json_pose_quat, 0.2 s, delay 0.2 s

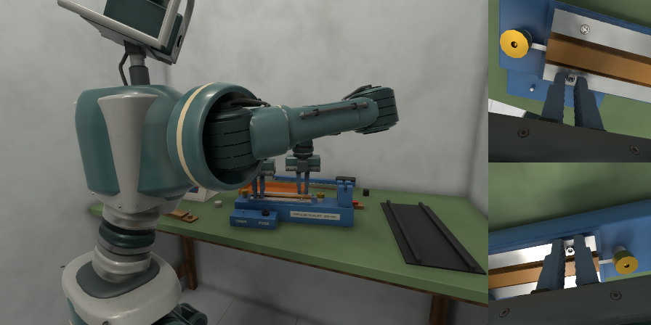R 489 -129 91, 0 0 -100, 43 -90 0, 12. L 374 -28 91, 0 1 -100, 43 -90 -1, 12. Base. Camera -244 -515 391, 73 64 -23, 65 -76 -6
{"right": {"position": [0.489, -0.129, 0.091], "rotation": [0.002, -0.975, -0.221, -0.001], "gripper": 0.012}, "left": {"position": [0.374, -0.028, 0.091], "rotation": [0.003, -0.975, -0.222, 0.001], "gripper": 0.012}, "base": [0.000, 0.000, 0.000]}

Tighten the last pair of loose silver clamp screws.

{"right": {"position": [0.486, -0.125, 0.091], "rotation": [0.002, -0.806, -0.592, 0.000]}, "left": {"position": [0.377, -0.031, 0.092], "rotation": [0.000, -0.805, -0.594, 0.000]}}
